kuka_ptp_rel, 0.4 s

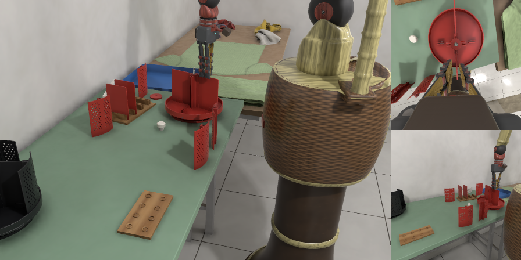R joints 33 11 32 112 0 24 -3, 399 -239 192, 0 0 -100, -50 -87 0, 20. Torso joints 398. Base. Camera 376 1228 699, 4 -89 -46, -100 -5 1

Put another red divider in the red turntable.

PTP_REL {A1 -6.57, A2 5.59, A3 -2.52, A4 -8.16, A5 -1.11, A6 4.67, A7 5.87}
GRIP(20.0)
